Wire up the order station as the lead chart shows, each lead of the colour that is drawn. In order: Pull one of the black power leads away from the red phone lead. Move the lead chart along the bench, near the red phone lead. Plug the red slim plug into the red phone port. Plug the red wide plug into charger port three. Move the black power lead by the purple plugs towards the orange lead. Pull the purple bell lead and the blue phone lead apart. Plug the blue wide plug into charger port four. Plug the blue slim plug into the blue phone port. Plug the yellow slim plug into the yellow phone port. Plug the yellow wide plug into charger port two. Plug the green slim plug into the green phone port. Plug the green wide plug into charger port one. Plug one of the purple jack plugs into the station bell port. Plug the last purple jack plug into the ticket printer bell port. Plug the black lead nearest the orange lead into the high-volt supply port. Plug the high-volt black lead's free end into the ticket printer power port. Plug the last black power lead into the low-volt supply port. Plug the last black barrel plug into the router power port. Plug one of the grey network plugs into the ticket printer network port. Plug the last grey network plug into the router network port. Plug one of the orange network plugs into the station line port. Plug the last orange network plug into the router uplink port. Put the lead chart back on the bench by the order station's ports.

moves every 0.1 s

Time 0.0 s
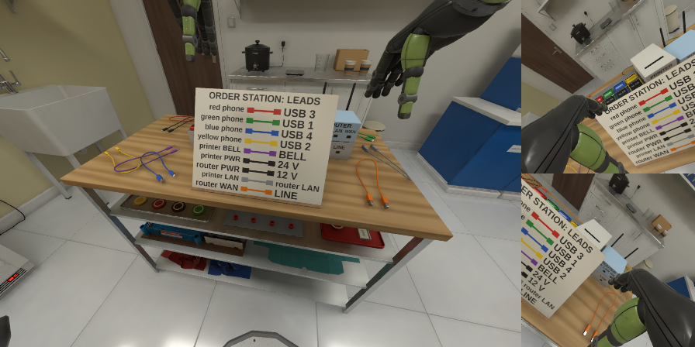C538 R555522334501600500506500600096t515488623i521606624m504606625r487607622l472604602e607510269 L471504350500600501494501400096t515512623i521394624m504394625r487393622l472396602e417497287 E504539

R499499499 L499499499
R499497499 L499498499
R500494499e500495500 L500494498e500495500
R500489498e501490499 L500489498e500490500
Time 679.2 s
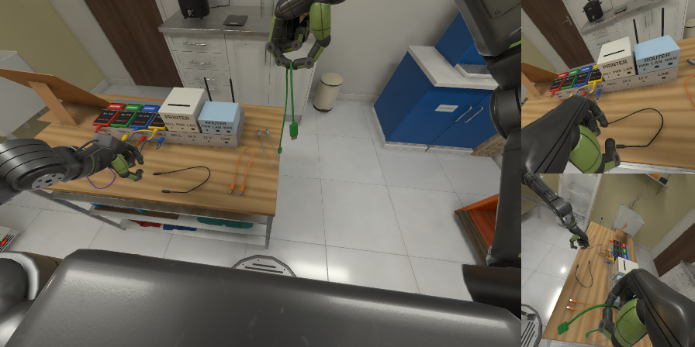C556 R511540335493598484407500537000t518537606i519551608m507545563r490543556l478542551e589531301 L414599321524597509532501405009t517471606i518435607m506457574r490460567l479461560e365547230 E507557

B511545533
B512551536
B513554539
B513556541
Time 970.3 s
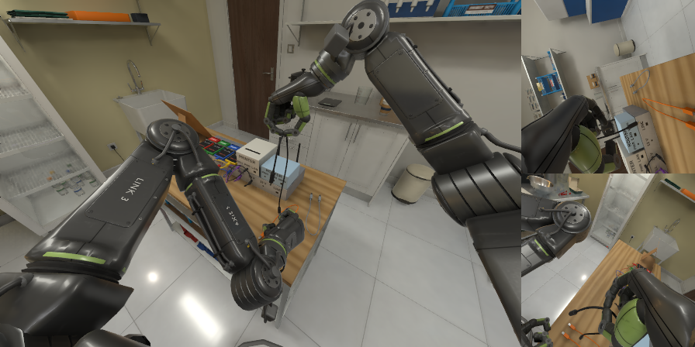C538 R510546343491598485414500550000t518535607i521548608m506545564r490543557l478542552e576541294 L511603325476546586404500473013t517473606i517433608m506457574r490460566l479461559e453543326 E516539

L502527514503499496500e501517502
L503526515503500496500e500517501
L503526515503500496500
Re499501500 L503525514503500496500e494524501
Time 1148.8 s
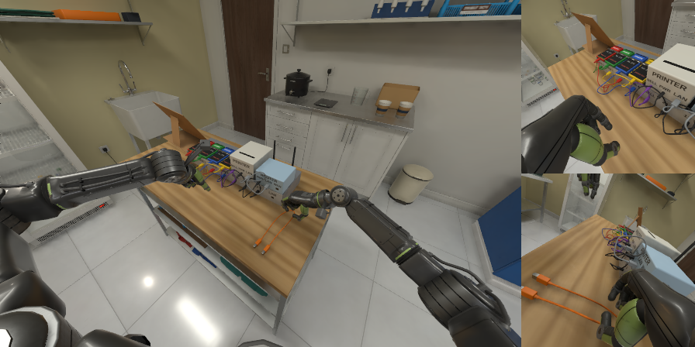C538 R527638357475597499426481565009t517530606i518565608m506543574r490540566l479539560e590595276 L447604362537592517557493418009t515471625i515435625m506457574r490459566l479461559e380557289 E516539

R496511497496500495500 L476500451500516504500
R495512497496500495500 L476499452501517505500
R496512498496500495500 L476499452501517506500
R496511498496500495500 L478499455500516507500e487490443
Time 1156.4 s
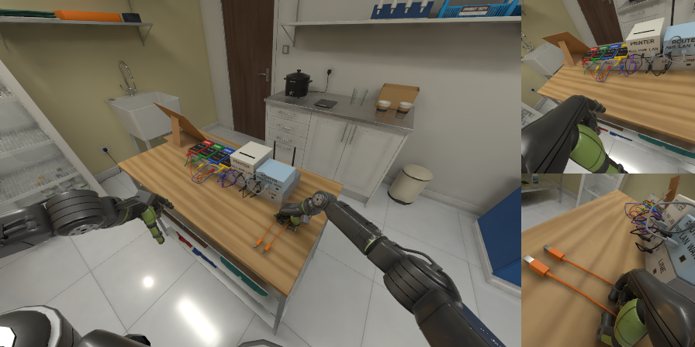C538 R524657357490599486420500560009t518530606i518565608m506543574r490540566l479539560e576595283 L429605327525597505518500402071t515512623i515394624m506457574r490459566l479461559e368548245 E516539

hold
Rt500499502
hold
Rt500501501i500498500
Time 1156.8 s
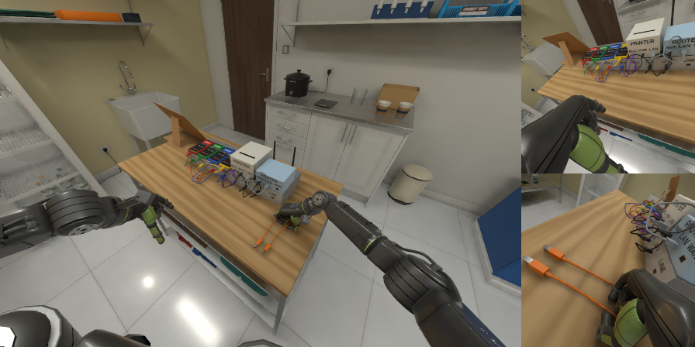C538 R524657357490599486420500560009t518529606i518565608m506543574r490540566l479539560e576595283 L429605327525597505518500402071t515512623i515394624m506457574r490459566l479461559e368548245 E516539

Rt500505501i501495500
hold
Rt500504500i501495500
Ri500495500
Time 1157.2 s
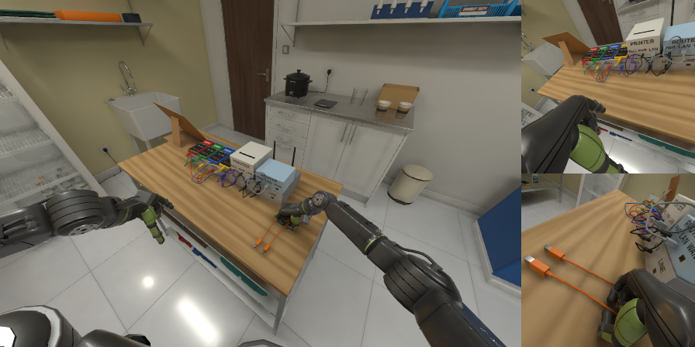C538 R524657357490599486420500560003t518533606i519560608m506543574r490540566l479539560e576595283 L429605327525597505518500402071t515512623i515394624m506457574r490459566l479461559e368548245 E516539

Rt499502500i500495500
Rt499497500i500495500
Ri501495500
R501502498i501495500
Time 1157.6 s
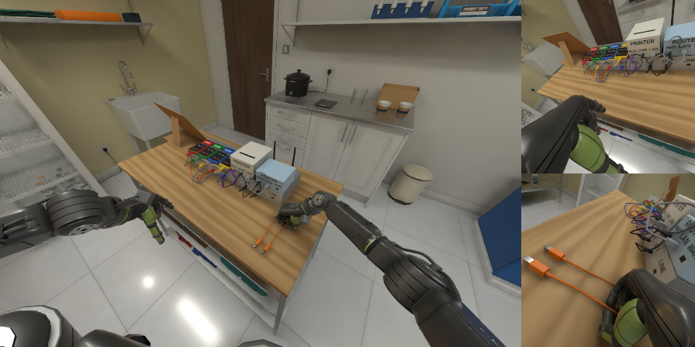C538 R524657357490599487420500560001t518533605i519554607m506543574r490540566l479539560e576595283 L429605327525597505518500402071t515512623i515394624m506457574r490459566l479461559e368548245 E516539

Rt500498501
Ri500496499
Rt500499501i499500500
Rt500504499i500497498m500500499r500500499l500500499
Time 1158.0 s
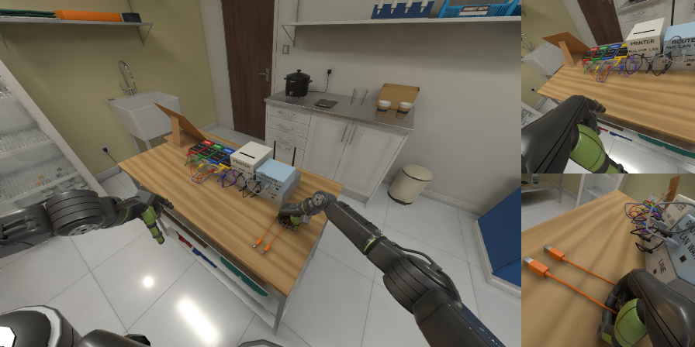C538 R524657357490599487420500560000t518532605i519550607m506543574r490540566l479539560e576595283 L429605327525597505518500402071t515512623i515394624m506457574r490459566l479461559e368548245 E516539

Rt501507498i502494496m500500497r500500497l501500497
Rt501509497i502492495
Rt501508497i502492495m500500497r500500497l501501497
Ri502492496m500500497r500500497l501500497
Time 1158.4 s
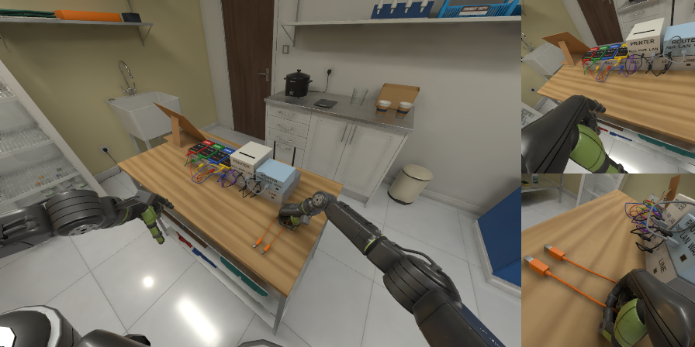C538 R524657357490599486420500560000t518536604i520548606m506543571r490540563l479539557e576595283 L429605327525597505518500402071t515512623i515394624m506457574r490459566l479461559e368548245 E516539

Rt501508498m500500497r500500497l500500498
Ri502492495m500500497r500500497l500500498
Ri502492495m500500497r500500497l500500498
Rm500500497l500501498
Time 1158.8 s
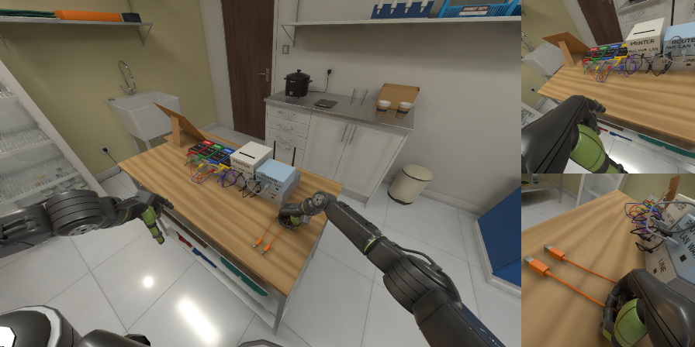C538 R524657357490599487420500560000t518537605i520548606m507543567r490540559l479540554e576595283 L429605327525597505518500402071t515512623i515394624m506457574r490459566l479461559e368548245 E516539

Rm500500497r500501498l500501498
Ri502491494
Rm500501498l500501499
Rr499501499
Rt501508497m500501499l500501499
Rr500501499
R501499498r500502499
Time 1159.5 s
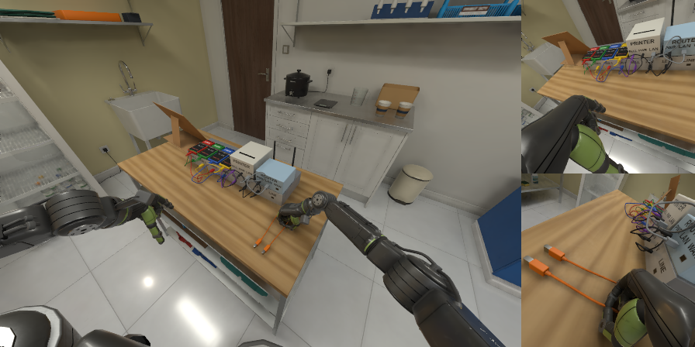C538 R524657357490599487420500560000t518537605i520548607m507545563r490541557l478542551e576595283 L429605327525597505518500402071t515512623i515394624m506457574r490459566l479461559e368548245 E516539

R501496498
R501492498
R501490499
R501491499t500505498i501494496
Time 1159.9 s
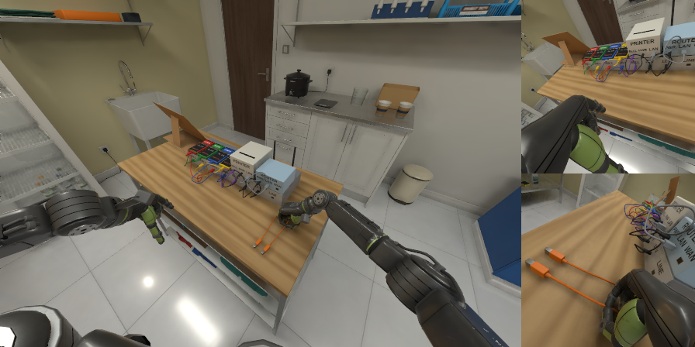C538 R524655356490599486420500560000t518537605i520548607m507545563r490543556l478542551e577594283 L429605327525597505518500402071t515512623i515394624m506457574r490459566l479461559e368548245 E516539

R500491499t500503499i501496497
R500488499
R500483499l500500501
R501482499
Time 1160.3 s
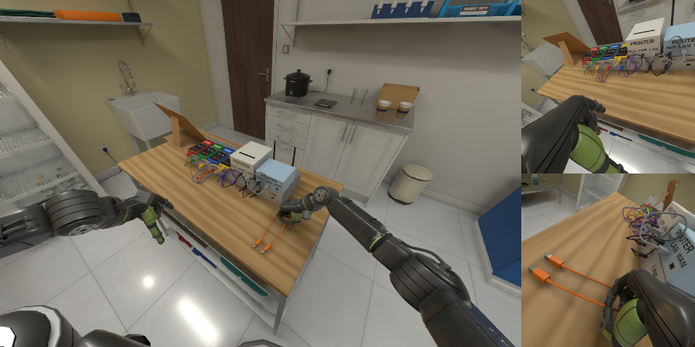C538 R524650356490599486420500560000t518537605i520548607m507545563r490543556l478542551e579593283 L429605327525597505518500402071t515512623i515394624m506457574r490459566l479461559e368548245 E516539

R501484499
R501489499m500500501
hold
hold
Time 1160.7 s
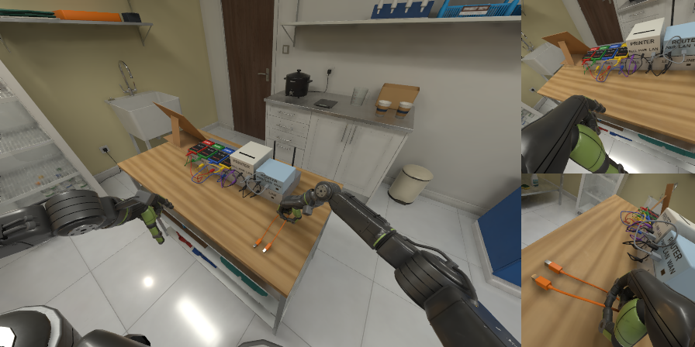C538 R524645357490599486420500560000t518537605i520548607m507545564r490543556l478542551e581591283 L429605327525597505518500402071t515512623i515394624m506457574r490459566l479461559e368548245 E516539

R500499498
hold
Rr500500501
hold
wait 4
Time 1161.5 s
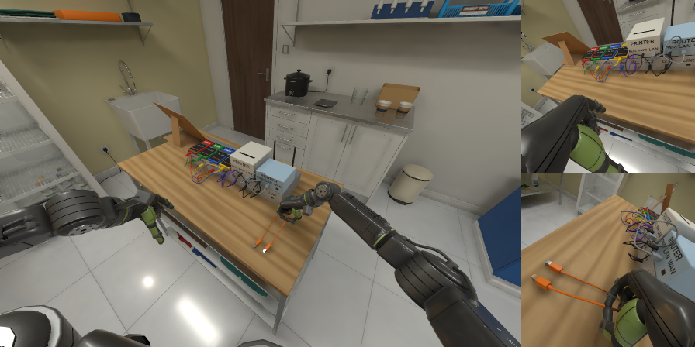C538 R524646356490599486420500560000t518537605i520548607m507545564r490543557l478542552e581591283 L429605327525597505518500402071t515512623i515394624m506457574r490459566l479461559e368548245 E516539

hold
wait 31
R500490499 Lt500487502i499515502
R499481498 Lt500484500i499518498
R499474497 Lt500485497i500516495
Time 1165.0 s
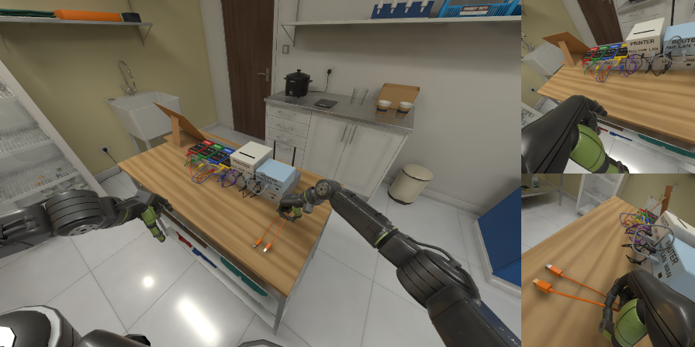C538 R523642356490599486420500560000t518537605i520548607m507545564r490543557l478542552e582590283 L429605327525597505518500402054t515501625i515408625m506457574r490459566l479461559e368548245 E516539

R499470497 Lt500490492i501513483
R498465496e509485504 Lt501488484i501511485
R497463496e508483505 Li501510490
R498462496500499500500e506483505 Lt501489490i501509497
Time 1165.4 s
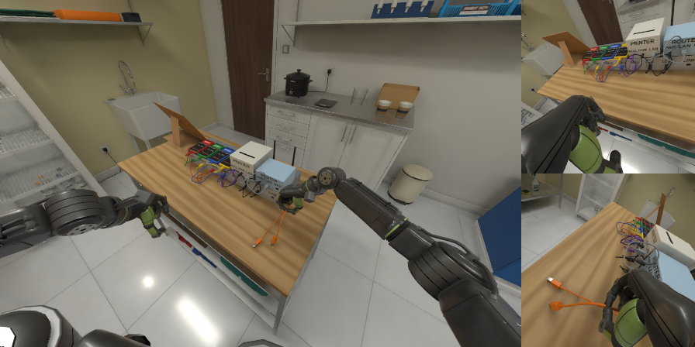C538 R522628355490599487420500560000t518537605i520548607m507545564r490543557l478542552e586584285 L429605327525597505518500402030t516486610i516424608m506457574r490459566l479461559e368548245 E516539

R497462495 Lt501490496i501505500
R496462494 Lt500494499i500501500
R495462494 Lt500498499i501505499m500500499r500500499l500500499
R494462493 Lt500501500i500502500m500500501r500500501l501500500
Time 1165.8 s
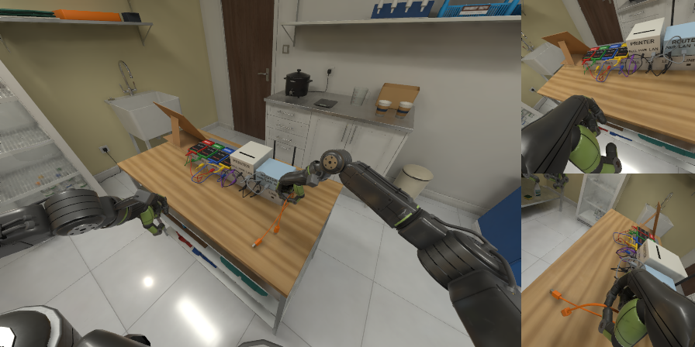C538 R520611353490599487420500560000t518536605i520549608m507545564r490543557l478542552e588577286 L429605327525597505518500402019t516477606i517430607m506457574r490459565l478461559e368548245 E516539

R494462492 Lt500499500
R493461492500499500500 Lt500497500i500503500m500500501r500500501
R492461492 Lt501491498i502508497m500500497r500500497l500499498
R492462491e498478506 Lt501499500i500499500m500499500r500501500l500500501
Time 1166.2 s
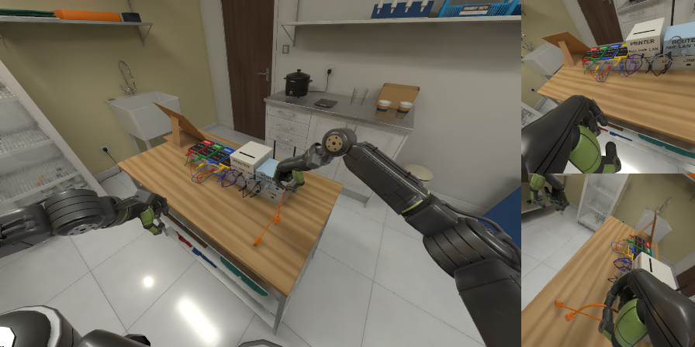C538 R517595351490599487419500559000t518536605i520549608m507545564r490543557l478542552e587570289 L429605327525597505518500402013t517474606i518435607m506457574r490460566l479461559e368548245 E516539

R492462491 Lm500500501r500500501l500500501
R492461491500499500500 Lt500503501
R492462490
R492462491
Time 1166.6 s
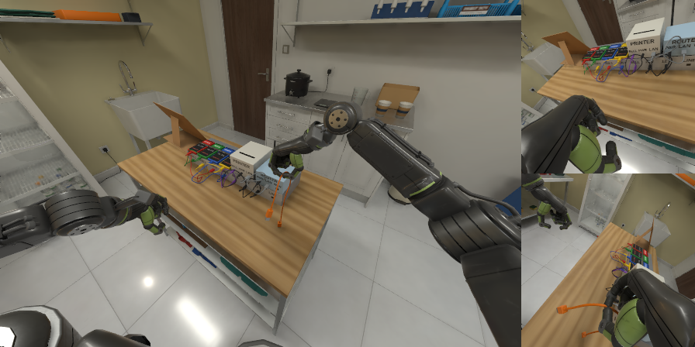C538 R513579347490599487419500559000t518536605i520549608m507545564r490543557l478542552e586561291 L429605327525597505518500402016t517475606i517431607m506457575r490460566l479461560e368548245 E516539

R492461491499499501500
R492461491
R493463491
R492463491
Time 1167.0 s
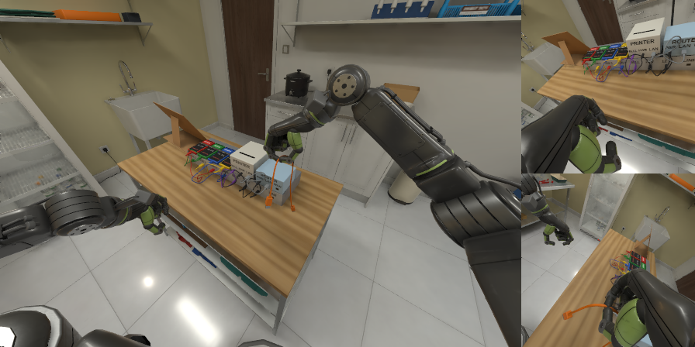C538 R509563344490598486419500558000t518536605i520549608m507545564r490543557l478542552e583552293 L429605327525597505518500402016t517475606i517431607m506457575r490460567l479461560e368548245 E516539

R493465491
R494469492500499500500
R495474493e493480500
R496480494
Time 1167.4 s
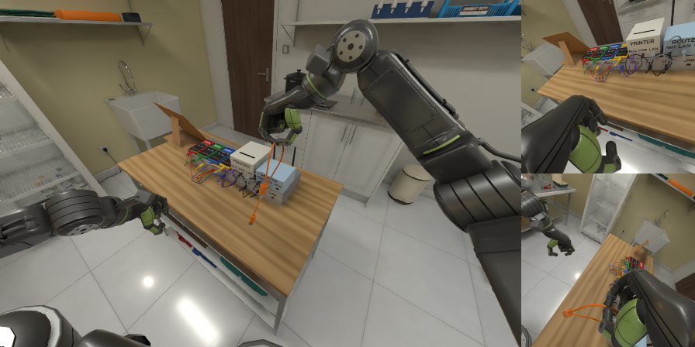C538 R506549341490598486418500557000t518536605i520549608m507545564r490543557l478542552e579543294 L429605327525597505518500402016t517475606i517431607m506457575r490460567l479461560e368548245 E516539

R498486496 L501499499
R500492497
hold
hold
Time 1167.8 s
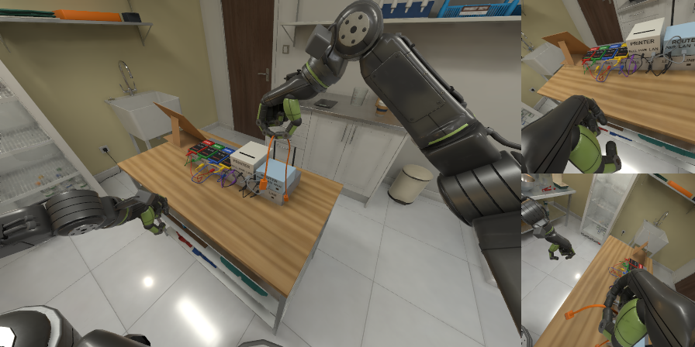C538 R506546340490598486418500558000t518536605i520549608m507545564r490543557l478542552e578540293 L429605327525597505518500402016t517475606i517431607m506457575r490460567l479461560e368548245 E516539

hold
hold
hold
hold
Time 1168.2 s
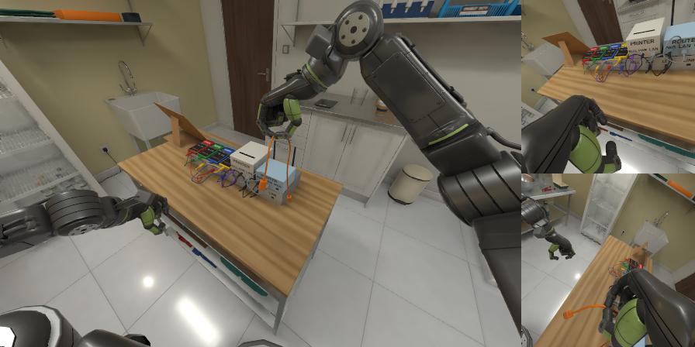C538 R506546340490598486418500558000t518536605i520549608m507545564r490543557l478542552e578540293 L429605327525597505518500402016t517475606i517431607m506457575r490460567l479461560e368548245 E516539

hold
hold
hold
hold
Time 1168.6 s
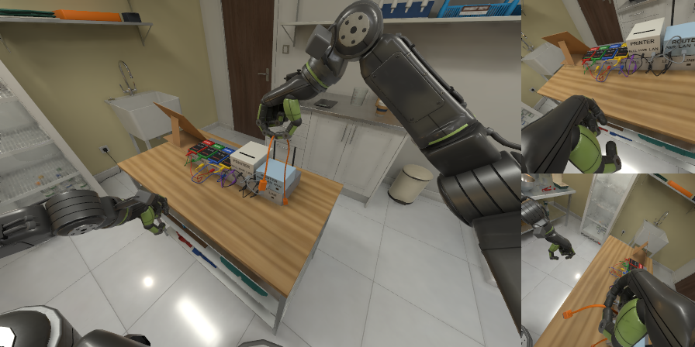C538 R506546340490598486418500558000t518536605i520549608m507545564r490543557l478542552e578540293 L429605327525597505518500402016t517475606i517431607m506457575r490460567l479461560e368548245 E516539

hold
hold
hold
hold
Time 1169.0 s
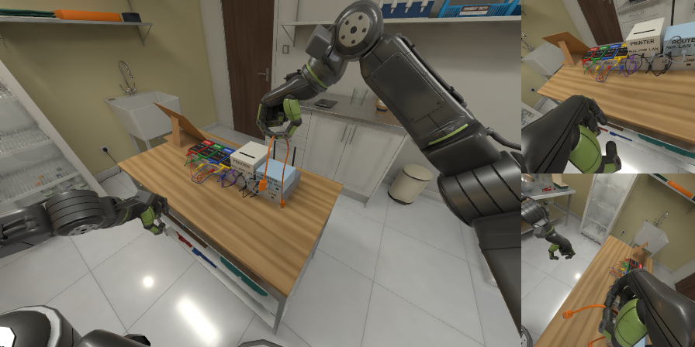C538 R506546340490598486418500558000t518536605i520549608m507545564r490543557l478542552e578540293 L429605327525597505518500402016t517475606i517431607m506457575r490460567l479461560e368548245 E516539

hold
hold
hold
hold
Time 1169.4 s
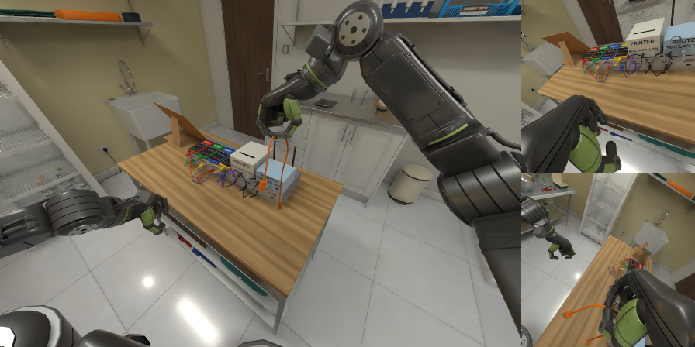C538 R506546340490598486418500558000t518536605i520549608m507545564r490543557l478542552e578540293 L429605327525597505518500402016t517475606i517431607m506457575r490460567l479461560e368548245 E516539

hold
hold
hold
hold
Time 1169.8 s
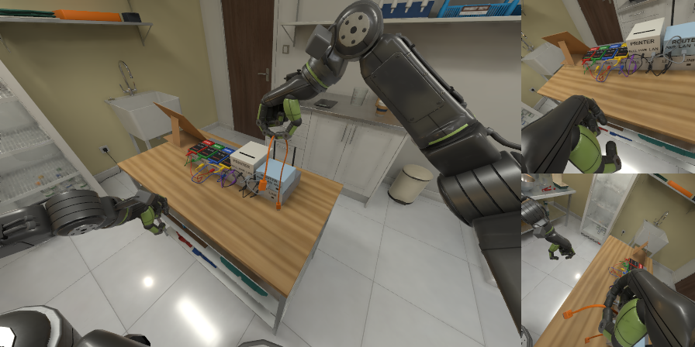C538 R506546340490598486418500558000t518536605i520549608m507545564r490543557l478542552e578540293 L429605327525597505518500402016t517475606i517431607m506457575r490460567l479461560e368548245 E516539

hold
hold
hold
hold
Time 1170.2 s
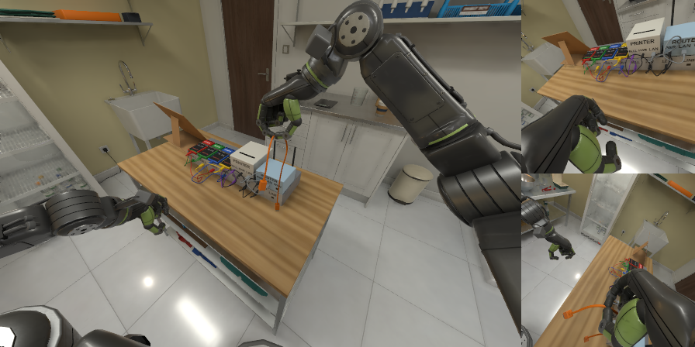C538 R506546340490598486418500558000t518536605i520549608m507545564r490543557l478542552e578540293 L429605327525597505518500402016t517475606i517431607m506457575r490460567l479461560e368548245 E516539

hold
B500499500
B497491502
B491477506
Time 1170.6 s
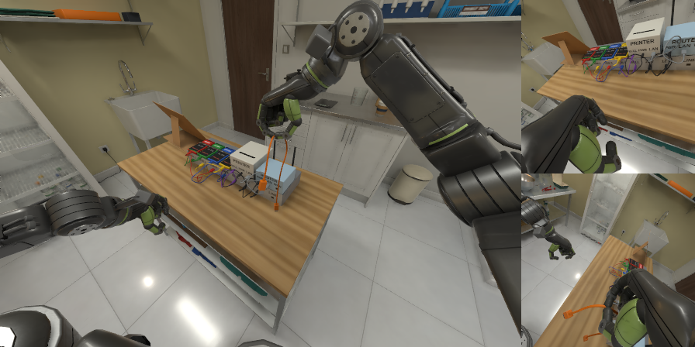C538 R506546340490598486418500558000t518536605i520549608m507545564r490543557l478542552e579540292 L429606327526597504518500402016t517475606i517431607m506457575r490460567l479461560e369548244 E516539

R505498495501500500500 B486464510
B484458511
B485461510
B490472507
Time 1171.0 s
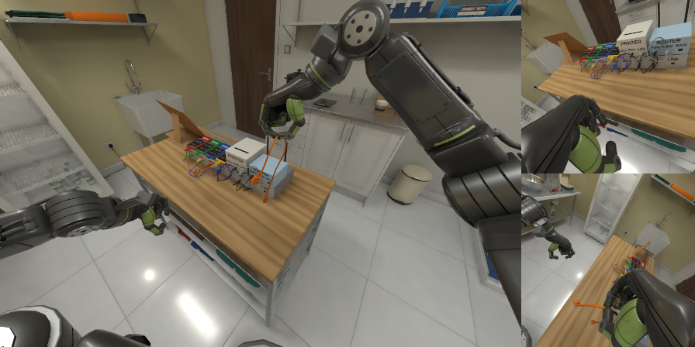C538 R507545340490599487418499558000t518536605i520549608m507545564r490543557l478542552e578540294 L429604327525597505518501402016t517475606i517431607m506457575r490460567l479461560e367548246 E516539

hold
hold
R490502508
hold
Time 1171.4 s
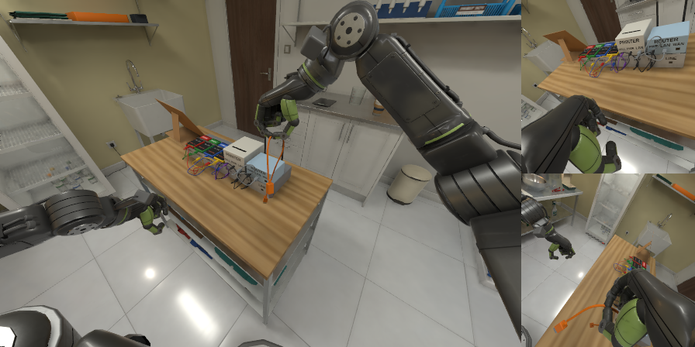C538 R505546341491599486418500557000t518536605i520549608m507545564r490543557l478542552e578540293 L428606327526597504518500402016t517475606i517431607m506457575r490460567l479461560e369548244 E516539

hold
hold
hold
hold
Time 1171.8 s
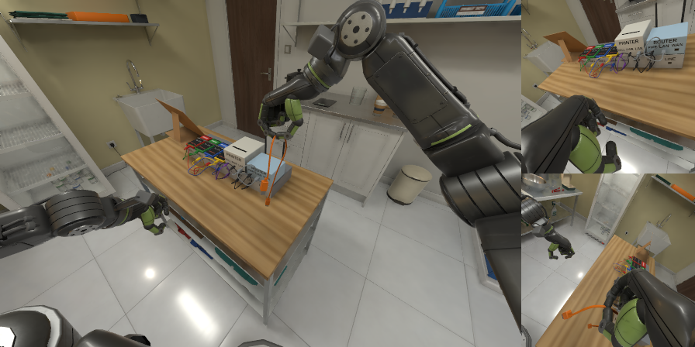C538 R506546340490599487418499558000t518536605i520549608m507545564r490543557l478542552e578540294 L429605327525597505518500402016t517475606i517431607m506457575r490460567l479461560e367548245 E516539

hold
hold
hold
hold
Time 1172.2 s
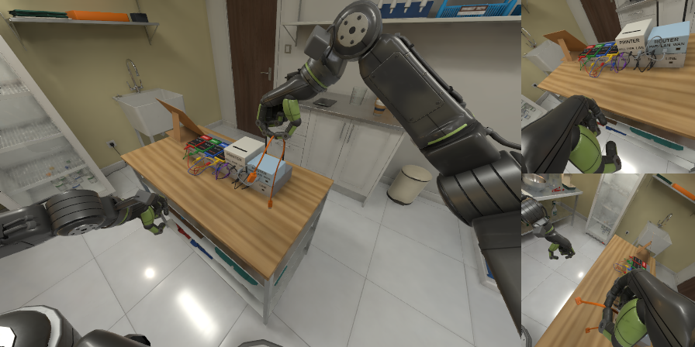C538 R506546340490599486418500557000t518536605i520549608m507545564r490543557l478542552e579540293 L429606327526597504518500402016t517475606i517431607m506457575r490460567l479461560e369548245 E516539

hold
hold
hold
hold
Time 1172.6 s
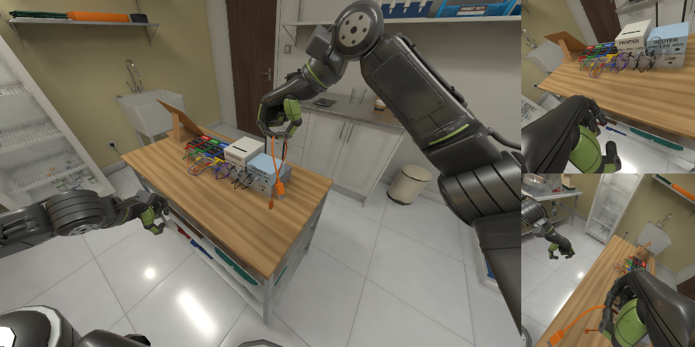C538 R506546340490599486418500558000t518536605i520549608m507545564r490543557l478542552e578540293 L429605327525597505518500402016t517475606i517431607m506457575r490460567l479461560e368548245 E516539

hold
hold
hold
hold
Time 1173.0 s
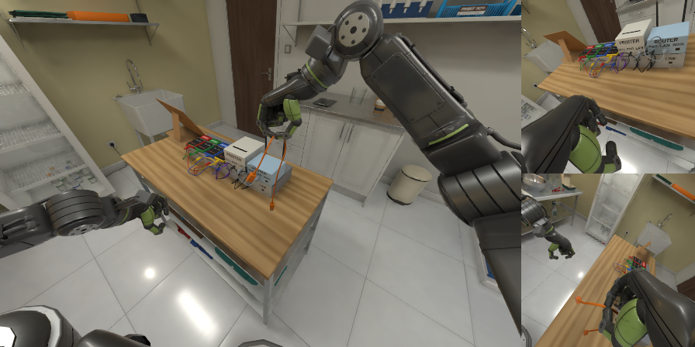C538 R506546340490599486418500558000t518536605i520549608m507545564r490543557l478542552e578540293 L429605327525597505518500402016t517475606i517431607m506457575r490460567l479461560e368548245 E516539

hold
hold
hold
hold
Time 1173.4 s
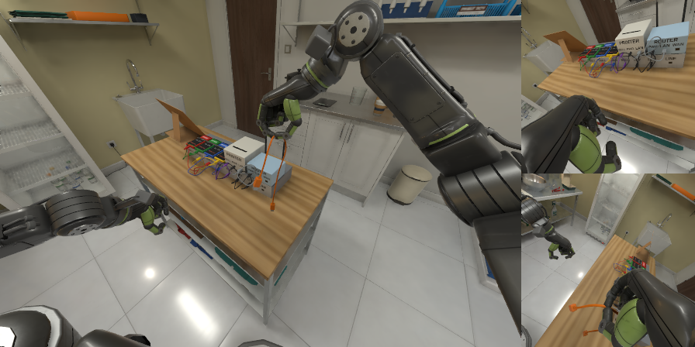C538 R506546340490599486418500558000t518536605i520549608m507545564r490543557l478542552e578540293 L429605327525597505518500402016t517475606i517431607m506457575r490460567l479461560e368548245 E516539

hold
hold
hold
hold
